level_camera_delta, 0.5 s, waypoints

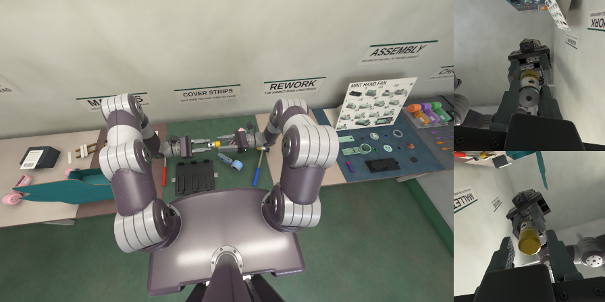R -30 637 373, -99 -1 -13, 13 -12 -98, 46. L -83 637 367, 99 1 12, -11 -26 96, 28. Base. Camera 903, 0 88 47, 100 0 0

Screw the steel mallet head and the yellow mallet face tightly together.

R497500500500500500460 L500500500500500500472 B500500500
